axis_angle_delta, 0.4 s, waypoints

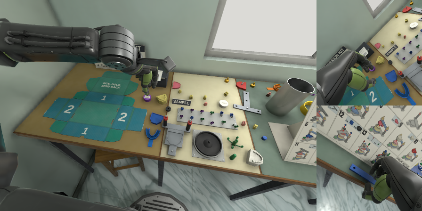R 301 -691 23, 0 0 -100, 100 -4 0, 15, tips 17 26 106, 17 68 108, 6 43 74, -10 40 66, -22 39 60. L 442 103 226, 0 0 -100, -98 18 0, 24, tips 15 -28 125, 24 -66 126, 6 -66 125, -10 -40 66, -22 -39 60. Base. Camera 97 11 562, 63 11 -77, 17 -98 0

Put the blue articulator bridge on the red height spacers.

right position: 0.7 -0.1 -0.1; rotation: -0.89 -0.46 -0.06 0.1; gripper: 1.5; thumb: 0.0 0.0 -0.1; index: 0.0 0.0 0.0; middle: 0.0 0.0 0.0; ring: -0.1 0.0 0.0; little: 0.0 0.0 -0.1
left position: 0.0 0.0 0.0; gripper: 2.4; thumb: 0.0 0.0 0.0; index: 0.0 0.0 0.0; middle: 0.0 0.0 0.0; ring: 0.0 0.0 -0.1; little: 0.1 0.0 0.0
base: 0.0 0.0 0.0
